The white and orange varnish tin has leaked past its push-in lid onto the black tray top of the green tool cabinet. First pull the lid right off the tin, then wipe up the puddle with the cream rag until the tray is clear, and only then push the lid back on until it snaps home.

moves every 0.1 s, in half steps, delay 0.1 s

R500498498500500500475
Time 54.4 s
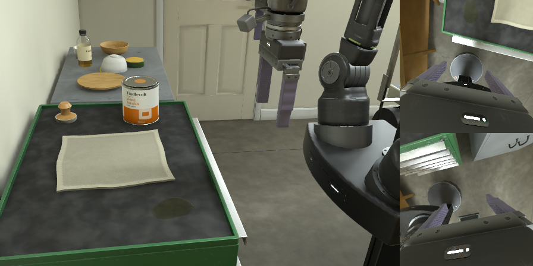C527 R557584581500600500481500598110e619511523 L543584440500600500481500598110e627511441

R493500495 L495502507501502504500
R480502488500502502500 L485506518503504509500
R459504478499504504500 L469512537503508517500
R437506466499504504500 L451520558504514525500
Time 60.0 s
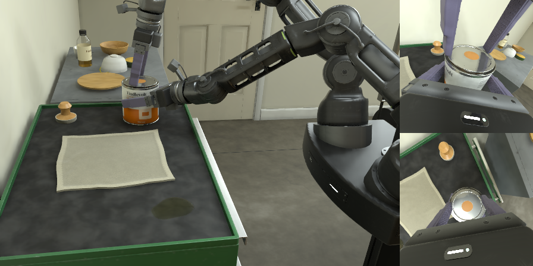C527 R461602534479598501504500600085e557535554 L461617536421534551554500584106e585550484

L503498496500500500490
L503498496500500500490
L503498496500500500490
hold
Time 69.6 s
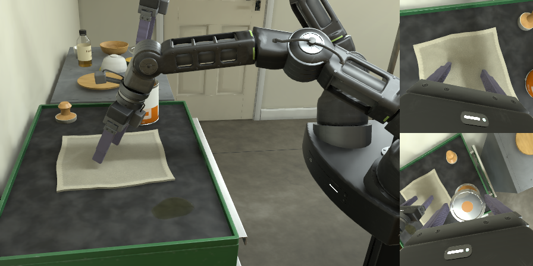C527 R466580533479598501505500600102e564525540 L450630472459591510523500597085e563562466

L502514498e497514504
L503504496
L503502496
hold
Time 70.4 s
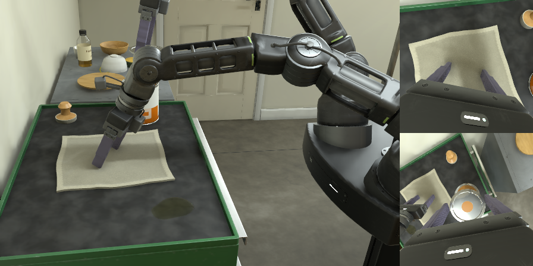C527 R466580533479598501505500600102e564525540 L450631472459591510524500597085e563563467

hold
L504502499500500500490
L504502499500500500490
L502502498500500500490
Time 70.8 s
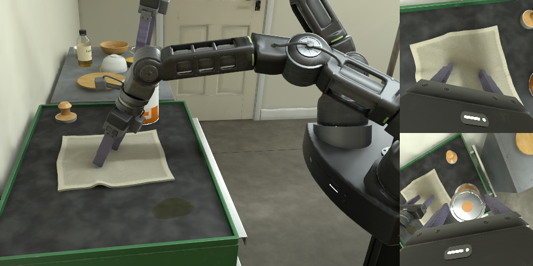C527 R466580533479598501505500600102e564525540 L450631472458590510524500597075e563563467

L502502498500500500490
L505502497500500500490
L505502497500500500490
L502502498500500500490
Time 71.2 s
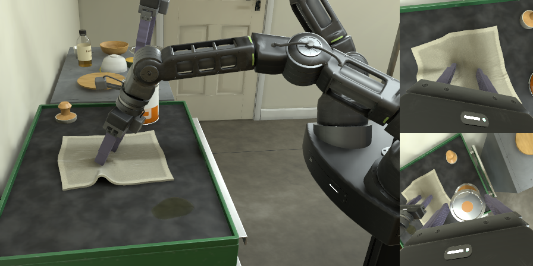C527 R466580533479598501505500600102e564525540 L450631472458590510524500597056e563563467

L502502498500500500490
L503502496500498500490
L503502496500498500490
L505502497500500498490
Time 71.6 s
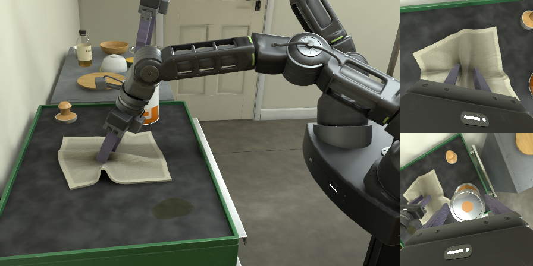C527 R466580533479598501505500600102e564525540 L450631472458590510523500597036e563563467

L504502499500500498490
L502502498500500500490
L502502498498500500490
L504502499500500500491
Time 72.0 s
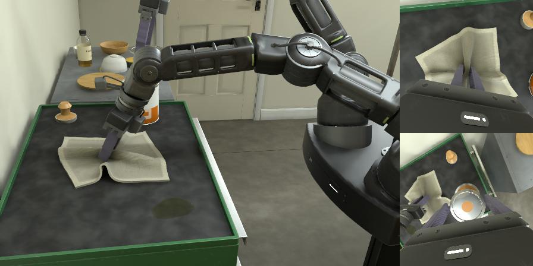C527 R466580533479598501505500600102e564525540 L450631472459590510523500597016e563563467

L505502497500500500492
L503502496500500500495
hold
hold
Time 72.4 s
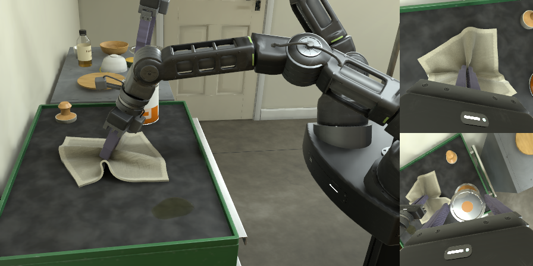C527 R466580533479598501505500600102e564525540 L450631472458590510523500597005e563563467

hold
hold
L507490493500500500490
L512478488
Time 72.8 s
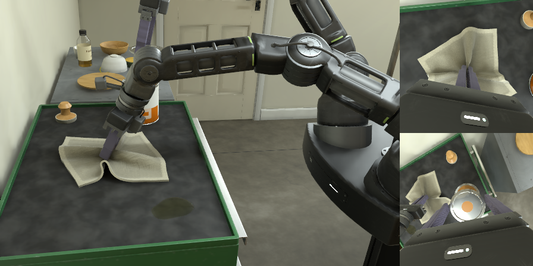C527 R466580533479598501505500600102e564525540 L450631472458590510523500597005e563562467

L521468475500498500500
L529464463500496500500
L540474446500490500500
L551490432500486498500e531458510
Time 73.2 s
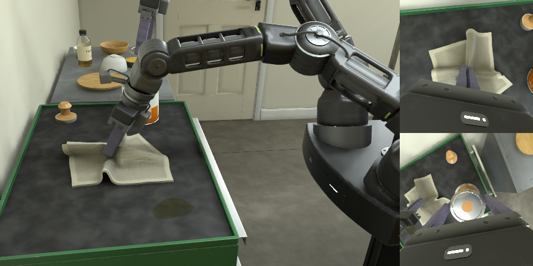C527 R466580533480598501505500600102e564525540 L456625464458590508520500598005e569555470

L556500425500484498500e531458508
L557502423498482500500e529464507
L556500425498482500500
L556500425500482498500
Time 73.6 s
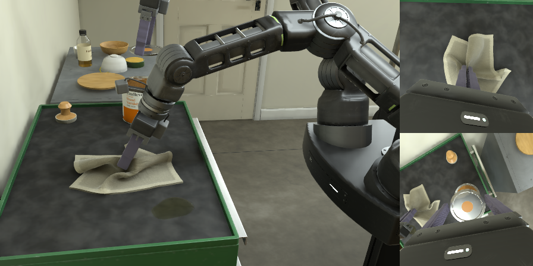C527 R466580533480598501505500600102e564525540 L468625448457590503507500600005e576546471

L555500422500482498500
L554502424498482500500
L545502441498486500500e515480495
L532500457500490500500
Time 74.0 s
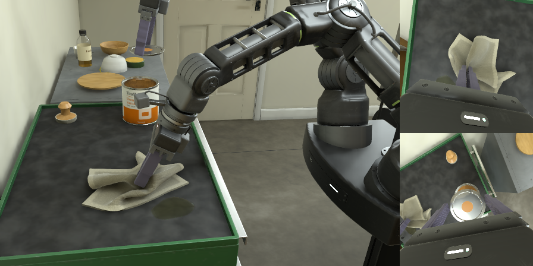C527 R466580533480598501505500600102e564525540 L478626433457590498496500600005e580540470

L518500477
L508500491500496498500
L502498498
hold
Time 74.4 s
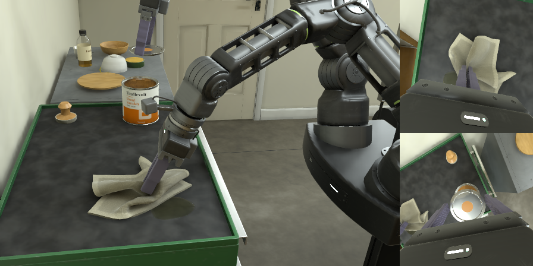C527 R466580533479598501505500600102e564525540 L480626430458591497493500600005e581539470

hold
L503522472
L506540444500498502500
L520530434
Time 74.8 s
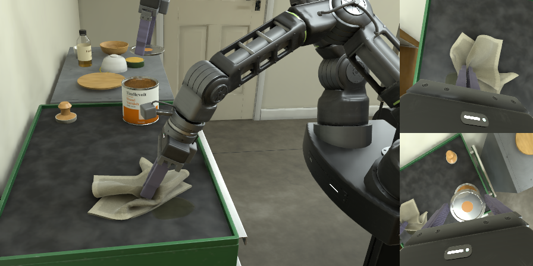C527 R466580534479598501505500600102e564525540 L480630424457590497493500600005e578540467

L543512441
L566512461
L581512488e540468501
L582512519
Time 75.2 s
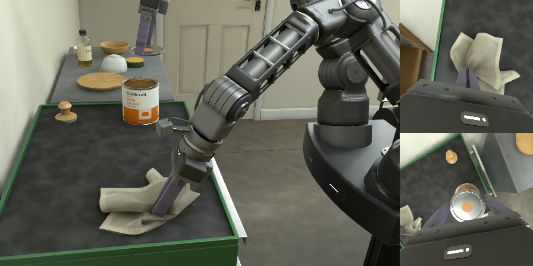C527 R466580533480598501505500600102e563525540 L492630416456590497492500600005e584533464

L570512543
L540512558
L509512563
L477512551
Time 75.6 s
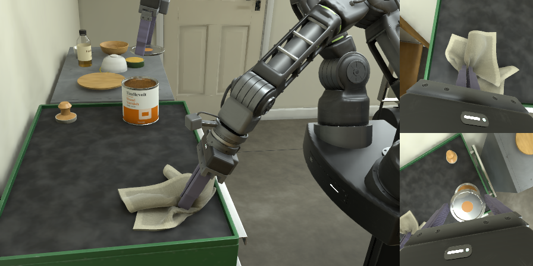C527 R466580533479598501504500600102e563525540 L500630426456590496492501600005e593532472

L449512534
L434510504
L433510480
L447510456e446514462
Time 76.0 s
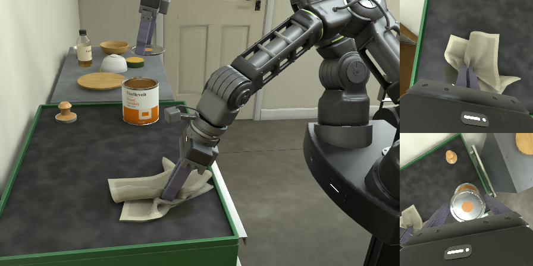C527 R466580534479598501505500600102e563525540 L488630428458591497492500600005e584538471

L470510440
L504510434
L533510441
R504496499 L560512460
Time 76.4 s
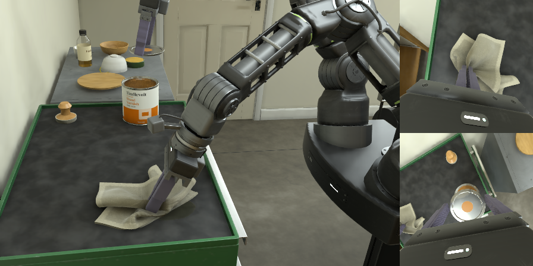C527 R466580533480598501505500600102e563525540 L486630417456590497492499600005e579536464

L578512483
L581512514499500496500
L570512539e548482525
L543512556
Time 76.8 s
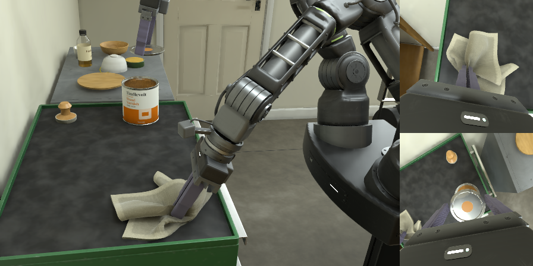C527 R466580533480598501504500600102e563525540 L500630418456590496492500600005e590529466

R500500498 L511512561
R500500498 L476512553
L447512535
L428510503
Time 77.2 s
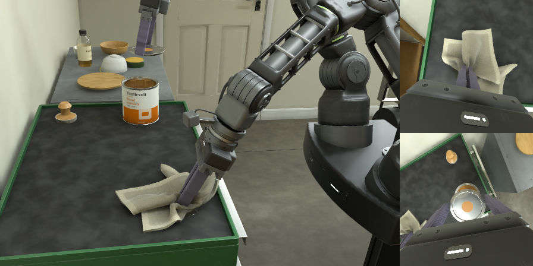C527 R466580533479598501505500600102e563525540 L497630428458591496492501600005e590534472

L421510474
L439510446
L466510429e454508449
R503498496 L504510423
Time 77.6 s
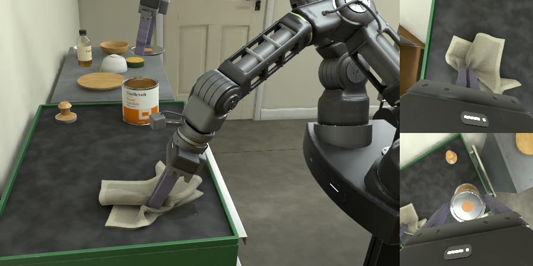C527 R466580534479598501505500600102e563525540 L484630419458591497493499600005e578538464

L539510432
R504496499 L573510458
L591512490
L591512524
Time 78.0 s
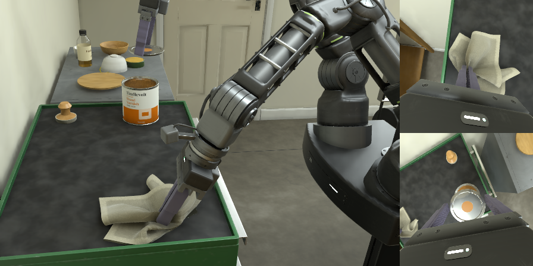C527 R466580533480598501504500600102e563525540 L495630410456590497492500600005e584531461

L576512552e557478533
L545512569
R500498498 L507512574
L465512561
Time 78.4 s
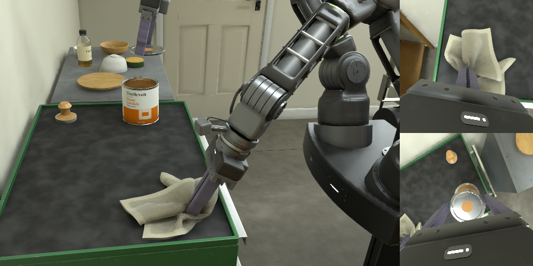C527 R466580533479598501505500600102e563525540 L504630422457590496492501600005e594529469

L434512541
L416510503
L414510470
L434510439
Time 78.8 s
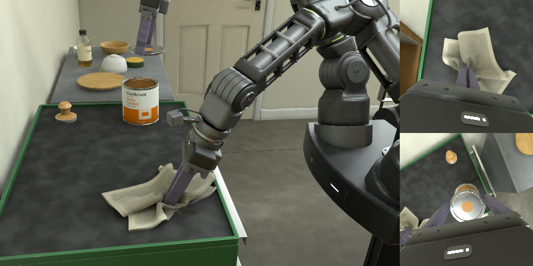C527 R466580534479598501505500600102e563525540 L488630424458591497493500600005e582537469

R503498496 L463510422e451508446
L508510420
L547510431
L580510461
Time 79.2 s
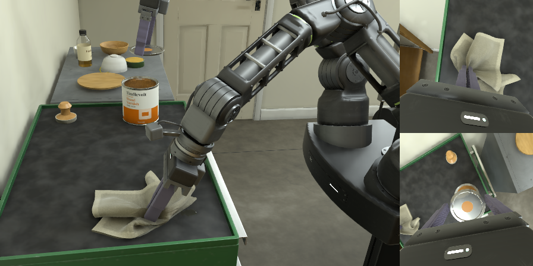C527 R466580534480598501505500600102e563525540 L487630410456590497493499600005e578535459

L598512497
L594512533
L573512558e559482535
L521512565
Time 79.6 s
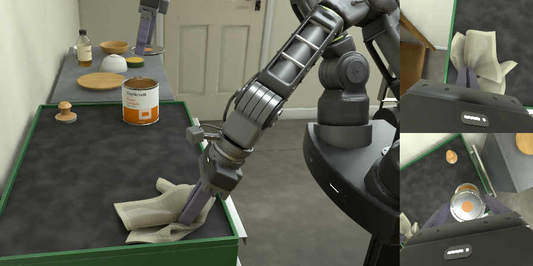C527 R466580533480598501504500600102e563525540 L504630414456590496492501600005e591527464

L469512561
R498500498 L435510566
L424504570
L436484574
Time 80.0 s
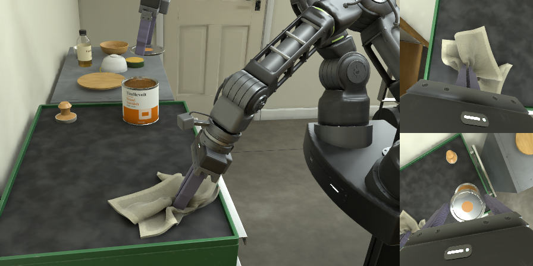C527 R466580533479598501505500600102e563525540 L493630427458591496492501600005e588535471

L454458577
L465438579
R506496499 L472430576e514510523
L472430574e509508516
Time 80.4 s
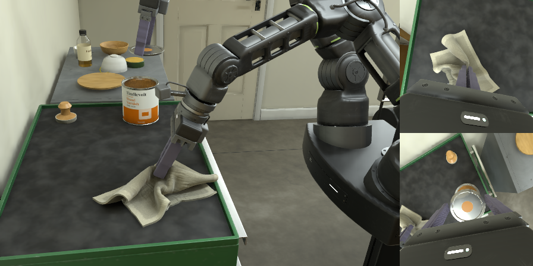C527 R466580534479598501505500600102e564525540 L484619444458591496492500600005e590539478

L473434572
L474440564
L478448553
R502498498 L488470530
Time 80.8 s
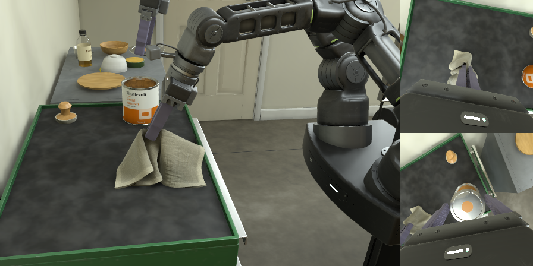C527 R466580534479598501505500600102e564525540 L478605458458591496492500600005e590542481

L499490508
hold
hold
hold
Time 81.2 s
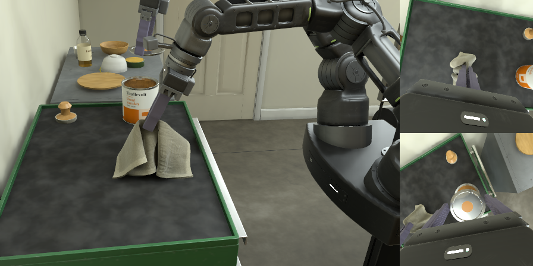C527 R466580533479598501505500600102e564525540 L478604460458591497492500600005e590542481

hold
hold
hold
hold
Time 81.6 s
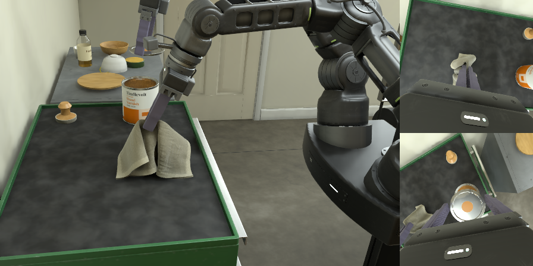C527 R466580534479598501505500600102e564525540 L478604460458591497492500600005e590542481

hold
hold
hold
hold
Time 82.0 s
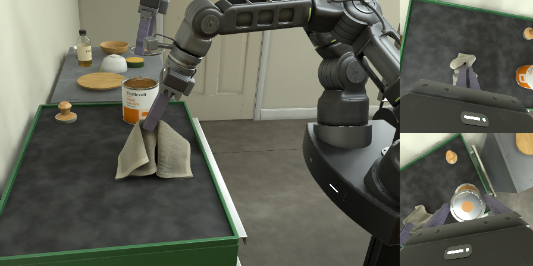C527 R466580534479598501505500600102e564525540 L478604460458591497492500600005e590542481

hold
hold
hold
hold
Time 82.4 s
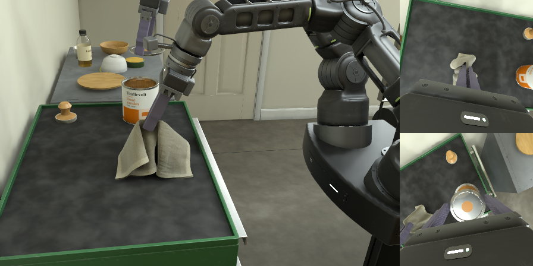C527 R466580534479598501505500600102e564525540 L478604460458591497492500600005e590542481

hold
hold
hold
hold
